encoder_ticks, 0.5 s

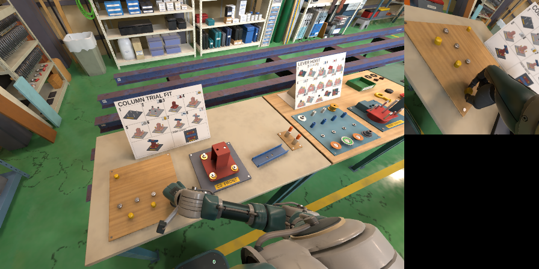R joints 8 31 -56 122 2 -70 39, 360 9 884, 0 0 -100, 90 43 0, 5, tips 15 32 124, 16 60 125, 7 44 71, -10 40 63, -21 39 57. Torso joints 840. Base. Head -20 49. Camera 125 -30 1558, 61 -22 -76, -34 -94 0
2143,2399,1416,3436,2066,1252,2493,5,15,32,124,16,60,125,7,44,71,-10,40,63,-21,39,57,840,0,0,2048,1820,2608

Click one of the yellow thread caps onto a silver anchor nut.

2143,2398,1415,3437,2066,1250,2493,0,17,47,119,19,44,119,7,44,66,-10,41,58,-21,39,54,840,0,0,2048,1821,2608
